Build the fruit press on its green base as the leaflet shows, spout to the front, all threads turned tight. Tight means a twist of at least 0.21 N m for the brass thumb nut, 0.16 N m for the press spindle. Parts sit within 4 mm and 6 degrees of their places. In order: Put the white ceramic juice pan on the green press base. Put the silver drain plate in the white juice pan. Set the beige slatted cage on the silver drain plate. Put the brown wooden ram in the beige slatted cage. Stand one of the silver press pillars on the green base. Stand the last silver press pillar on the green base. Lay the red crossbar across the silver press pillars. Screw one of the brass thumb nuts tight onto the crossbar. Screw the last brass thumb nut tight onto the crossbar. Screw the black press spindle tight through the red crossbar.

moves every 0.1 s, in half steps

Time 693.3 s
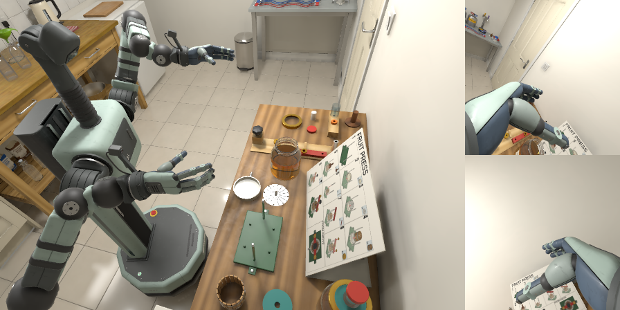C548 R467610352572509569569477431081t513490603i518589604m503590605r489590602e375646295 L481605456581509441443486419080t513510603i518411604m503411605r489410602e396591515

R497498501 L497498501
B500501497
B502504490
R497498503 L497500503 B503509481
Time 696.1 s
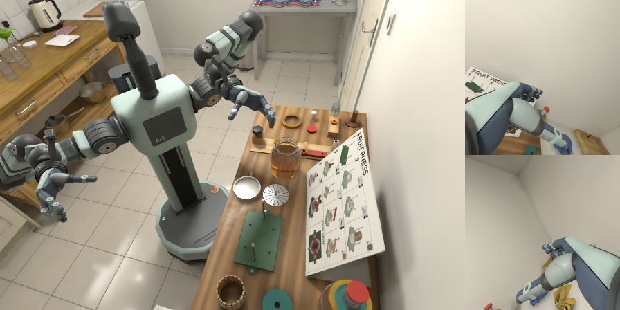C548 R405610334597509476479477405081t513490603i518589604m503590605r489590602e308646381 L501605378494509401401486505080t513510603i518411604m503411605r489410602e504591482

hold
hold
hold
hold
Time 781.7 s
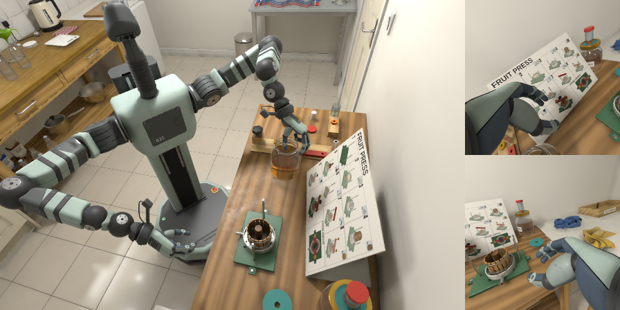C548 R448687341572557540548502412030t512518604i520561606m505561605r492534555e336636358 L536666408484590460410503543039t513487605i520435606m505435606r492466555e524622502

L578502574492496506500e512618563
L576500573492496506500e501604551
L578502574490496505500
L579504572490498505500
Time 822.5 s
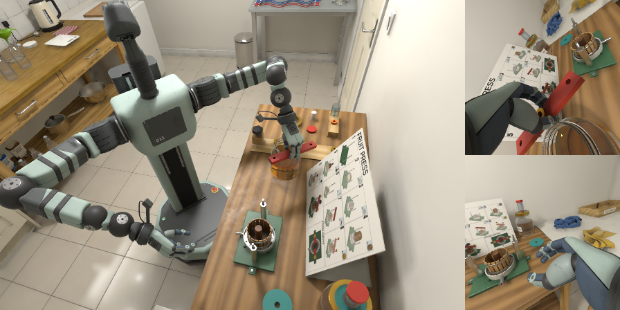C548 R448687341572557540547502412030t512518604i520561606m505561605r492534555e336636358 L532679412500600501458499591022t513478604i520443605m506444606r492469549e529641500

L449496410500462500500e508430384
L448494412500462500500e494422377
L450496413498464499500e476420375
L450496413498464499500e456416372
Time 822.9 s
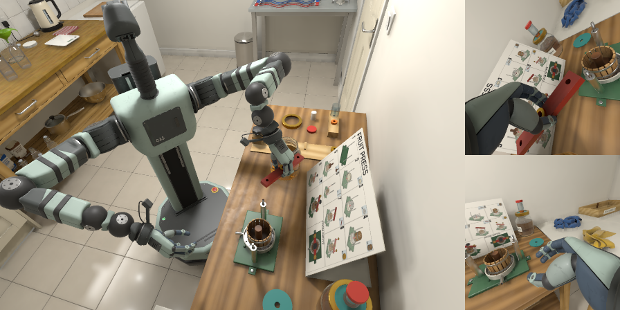C548 R448687341572557540547502412030t512518604i520561606m505561605r492534555e336636358 L521679393500600501435499576022t513478604i520443605m506444606r492469549e528625474

L450496413500462500500e435418369
L450496413500462500500e417428374
L450496413500464500500e400440379
L450496413498464499500e388456385
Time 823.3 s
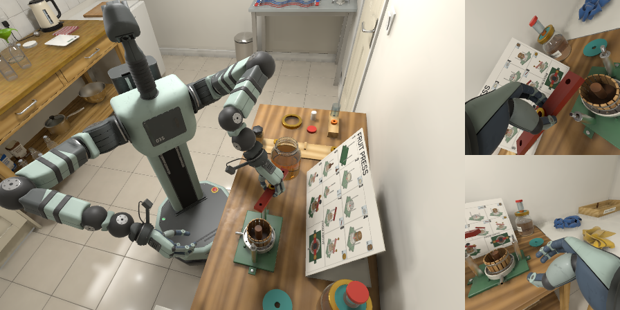C548 R448687341572557540547502412030t512518604i520561606m505561605r492534555e336637358 L511679373500600502416499554022t513478604i520443605m506444606r492469549e511609447

L450496413498464499500e379474392
L454500420498468499500e381494404
L460506431498472499500e391512418
L470510452500480500500e417520441
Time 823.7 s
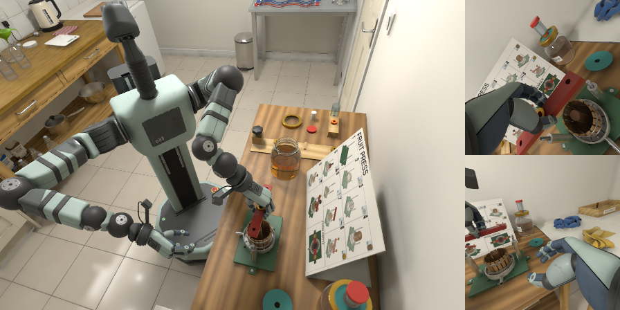C548 R448687341572557540547502412030t512518604i520561606m505561605r492534555e336636358 L501681356500600501406499533022t513478604i520443605m506444606r492469549e486606426

L481512470500486500500e440522460
L491512484498492499500e464516475
L496512494e480512485
L498508499e491510490
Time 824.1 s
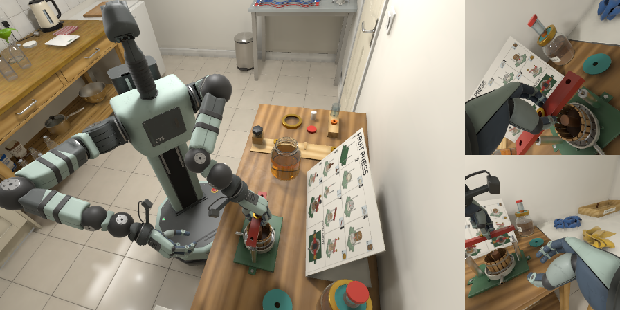C548 R448687341572557540548502412030t512518604i520561606m505561605r492534555e336636358 L499684352500600501404500528022t513478604i520443605m506444606r492469549e477609420

L499506502500500500500e496508494
L501502504
L501502504
hold
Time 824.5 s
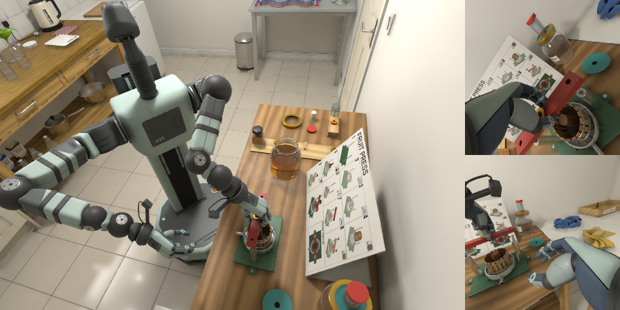C548 R448687341572557540548502412030t512518604i520561606m505561605r492534555e336636358 L499685352500600501404500528022t513478604i520443605m506444606r492469549e476610420

hold
hold
hold
hold
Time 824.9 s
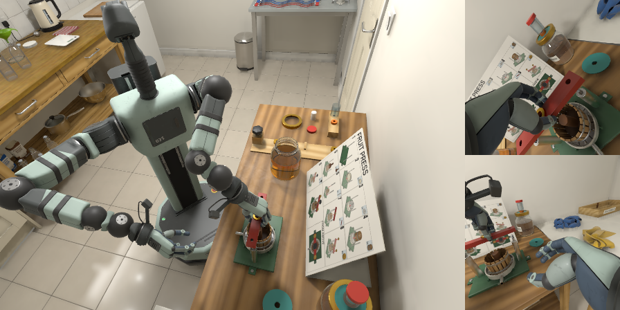C548 R448687341572557540548502412030t512518604i520561606m505561605r492534555e336637358 L499685352500600501404500528022t513478604i520443605m506444606r492469549e476610420

L502498507
hold
hold
hold
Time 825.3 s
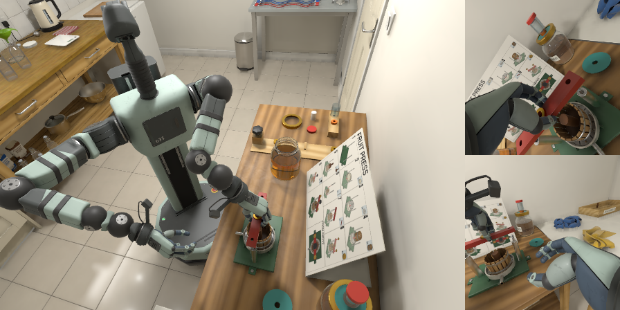C548 R448687341572557540548502412030t512518604i520561606m505561605r492534555e336637358 L499685352500600501404500528022t513478604i520443605m506444606r492469549e477610420

hold
L501498504503500499500
L501500503506500496500
L503500503509502493500
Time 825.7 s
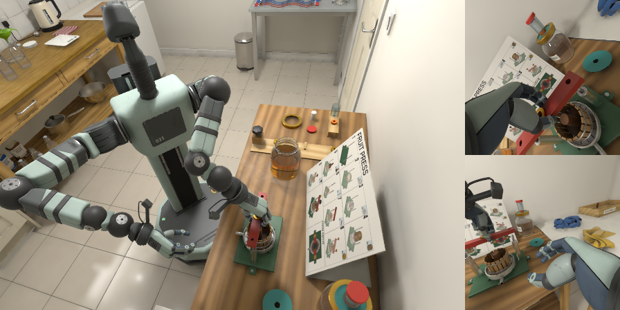C548 R448687341572557540548502412030t512518604i520561606m505561605r492534555e336637358 L499685352502600504404501529022t513478604i520443605m506444606r492469549e475610419

L503500503509502493500
L501500503506502496500
L501500503503500497500
L501502504
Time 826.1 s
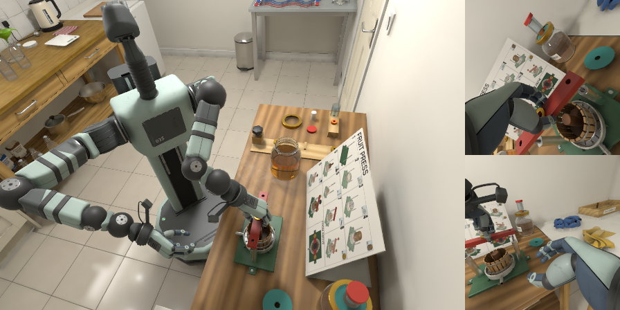C548 R448687341572557540548502412030t512518604i520561606m505561605r492534555e336636358 L500686352506600508404503529022t513478604i520443605m506444606r492469549e472612417

L501502504
L501502504
L501504504
L501508504
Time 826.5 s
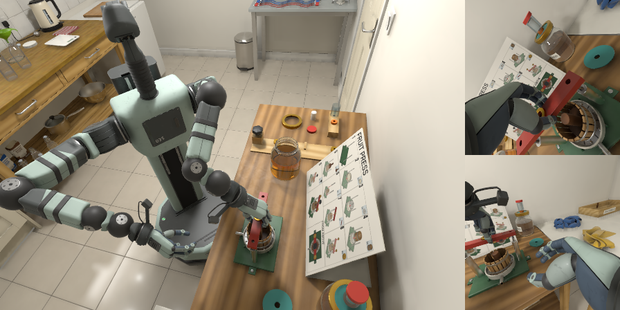C548 R448687341572557540548502412030t512518604i520561606m505561605r492534555e336636358 L500687352506600508404503529022t513478604i520443605m506444606r492469549e472613417

L501508503
L501498504
hold
L501498503
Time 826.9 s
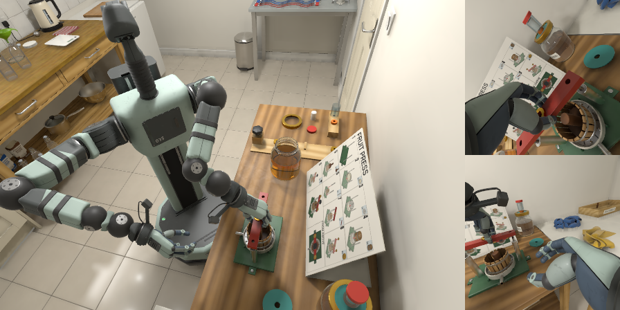C548 R448687341572557540548502412030t512518604i520561606m505561605r492534555e336637358 L500687352506600508404503529022t513478604i520443605m506444606r492469549e472613417

hold
hold
L499498504
hold
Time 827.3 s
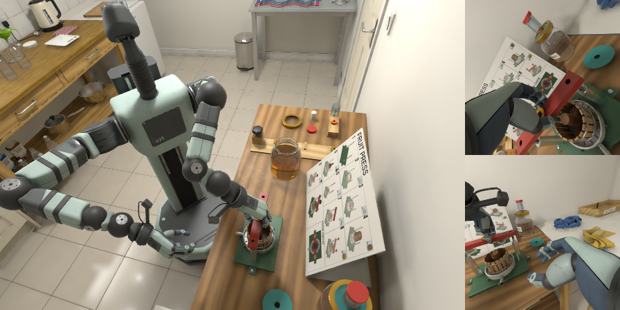C548 R448687341572557540548502412030t512518604i520561606m505561605r492534555e336636358 L500687352506600508404503529022t513478604i520443605m506444606r492469549e472613417

L501496504
L501494504
L501492503
L501492503
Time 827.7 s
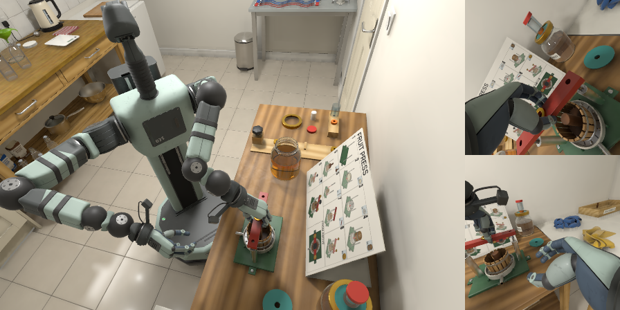C548 R448687341572557540548502412030t512518604i520561606m505561605r492534555e336636358 L500686352506600508404503529022t513478604i520443605m506444606r492469549e472613417

L501492504
L501492504
hold
L501496504
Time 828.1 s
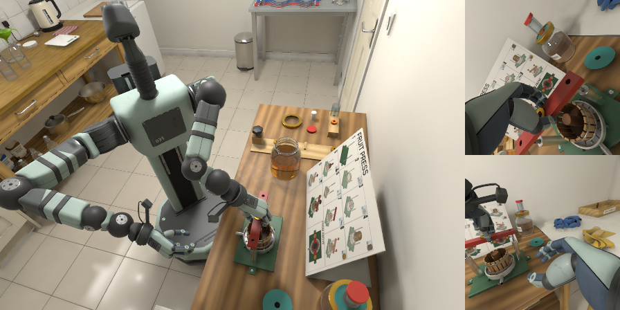C548 R448687341572557540548502412030t512518604i520561606m505561605r492534555e336636358 L500685352506600508404503529022t513478604i520443605m506444606r492469549e472612417

hold
hold
hold
L499498502498502499500
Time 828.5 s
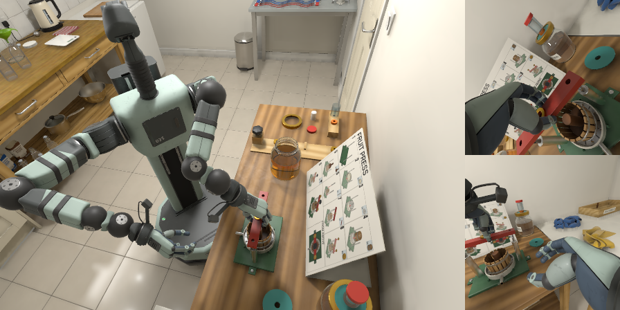C548 R448687341572557540548502412030t512518604i520561606m505561605r492534555e336636358 L500685352506600508405503529022t513478604i520443605m506444606r492469549e472612417

L498500499499502497500
L497504501
L499508504
L501510504
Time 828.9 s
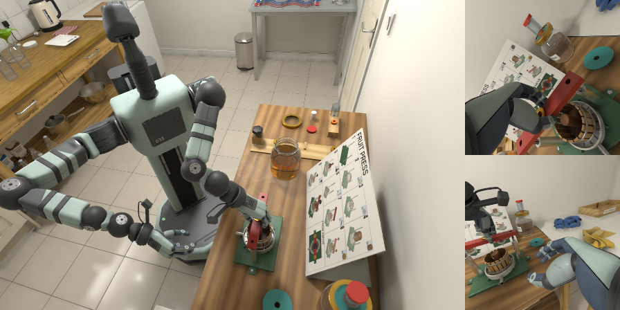C548 R448687341572557540548502412030t512518604i520561606m505561605r492534555e336636358 L499687352507599507405505530022t513478604i520443605m506444606r492469549e472613417

L501510504
L501508503
L501508503
L501510504
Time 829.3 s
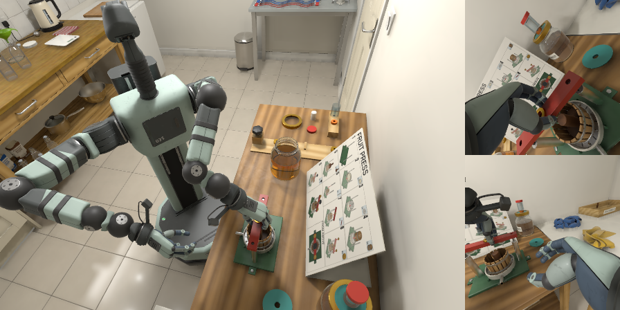C548 R448687341572557540548502412030t512518604i520561606m505561605r492534555e336636358 L500689352507599507405504530022t513478604i520443605m506444606r492469549e472614416

L501510504
L501508504
L501508504
L501508504
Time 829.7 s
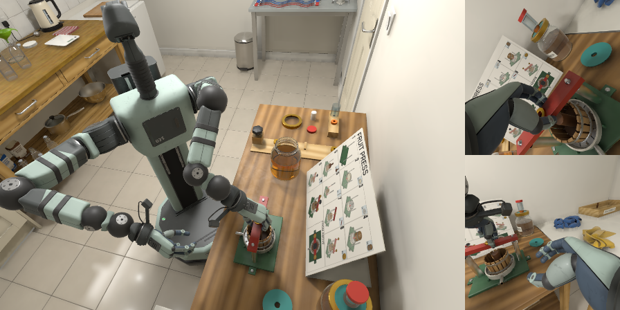C548 R448687341572557540548502412030t512518604i520561606m505561605r492534555e336636358 L500692352507599507405504530022t513478604i520443605m506444606r492469549e473615416

L501508503
L501508503
L499506504
L499502504
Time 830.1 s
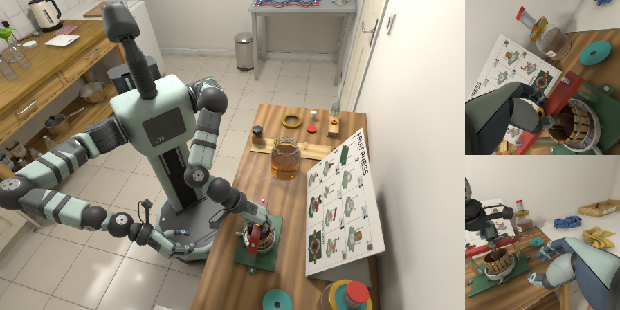C548 R448687341572557540548502412030t512518604i520561606m505561605r492534555e336636358 L500694352507599507405504530022t513478604i520443605m506444606r492469549e473616415

hold
hold
Lt501486496i499506498m500507497
Lt499500500i500501500m500501500
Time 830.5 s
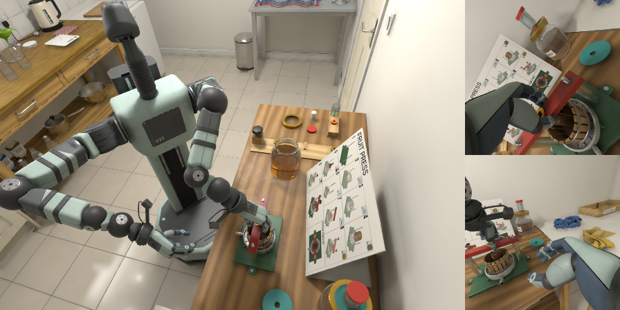C548 R448687341572557540548502412030t512518604i520561606m505561605r492534555e336636358 L500694352507599507405504530023t513479604i520443605m506443606r492469549e473616415

L501496504t500501500i500499500m500499500
L501494504
L501484504t500500499i500499500m500499500
L502470505i500499500m500499500
